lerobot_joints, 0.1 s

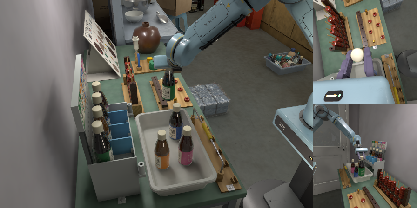R joints 10 36 -7 99 138 -61 136, 560 -273 260, -5 -73 -68, -100 7 -1, 27. Torso joints 574. Base. Camera 781 545 726, -15 -78 -61, -98 20 -2
{"j1.pos": 9.8, "j2.pos": 36.1, "j3.pos": -6.8, "j4.pos": 98.8, "j5.pos": 138.3, "j6.pos": -60.5, "j7.pos": 135.8, "grip.pos": 38, "t1.pos": 574.2, "forward.pos": 0.0, "left.pos": 0.0, "turn_left.pos": 0.0}

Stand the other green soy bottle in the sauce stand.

{"j1.pos": 11.5, "j2.pos": 30.9, "j3.pos": -5.0, "j4.pos": 100.8, "j5.pos": 134.6, "j6.pos": -57.0, "j7.pos": 128.5, "grip.pos": 27, "t1.pos": 574.3, "forward.pos": 0.1, "left.pos": 0.0, "turn_left.pos": 0.0}
